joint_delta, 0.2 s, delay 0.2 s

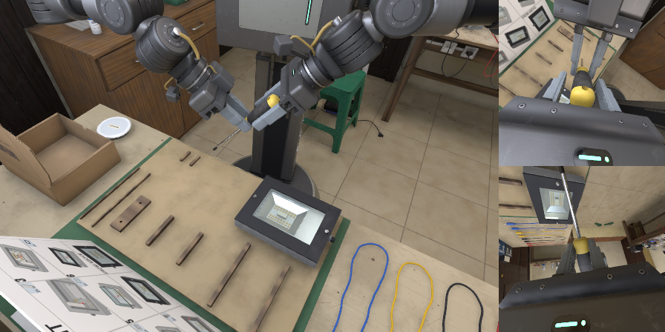R joints 92 26 -84 108 -53 17 78, 470 17 258, -14 69 -71, -98 -20 0, 25. L joints 107 37 -98 125 -43 3 -75, 464 47 280, 13 -66 -74, -98 -20 0, 56. Torso joints 716. Base. Camera 938 155 651, -65 -18 -74, -29 96 3

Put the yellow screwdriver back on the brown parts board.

R500500500501500499501475 L516521508510492521505500 B500500500
